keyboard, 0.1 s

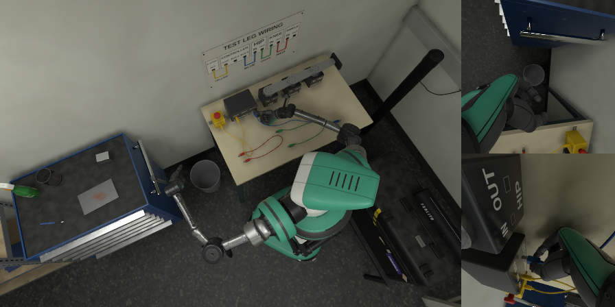R 61 1576 768, -98 9 15, 8 100 -3, 1, tips 15 35 125, 16 57 126, 7 45 63, -10 43 56, -22 41 51. L -354 1427 394, 19 45 87, 43 -84 34, 13, tips 15 -27 124, 15 -67 125, 6 -43 74, -10 -40 66, -22 -39 60. Base. Camera 1620, -6 95 32, 100 6 0

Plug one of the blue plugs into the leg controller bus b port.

R> a1 w1 x1
